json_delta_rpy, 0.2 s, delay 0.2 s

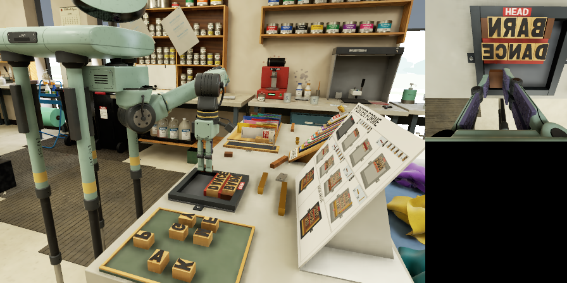R 533 -85 55, 0 0 -100, 0 -100 0, 25. Base. Camera 787 -818 365, -29 91 -29, 95 31 2

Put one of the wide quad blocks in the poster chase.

{"arm": {"position": {"x": 0.0, "y": -0.2, "z": -4.9}, "grip": 0.16}}
